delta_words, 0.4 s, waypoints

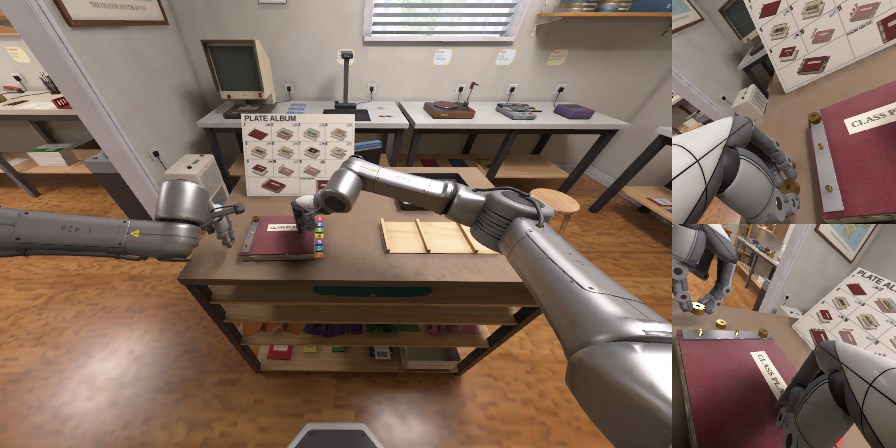R -106 473 498, -18 98 0, -63 -12 76, 0, tips 22 48 87, 18 54 135, 7 47 80, -11 44 72. L -301 452 436, 2 100 0, 39 -1 -92, 13, tips 16 -35 134, 26 -64 135, 7 -64 135, -11 -47 60. Base. Head 0 42. Camera 516, 0 67 74, 100 0 0

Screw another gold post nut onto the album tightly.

R down 7 tipnear 1 cw 1 tipright 1t500500501i499507501m500500500r500500500 L right 44 up 2 tipnear 1 ccw 47 tipleft 1 close 13t499490497i499506498m500504498r500500500 B499501500 E501500
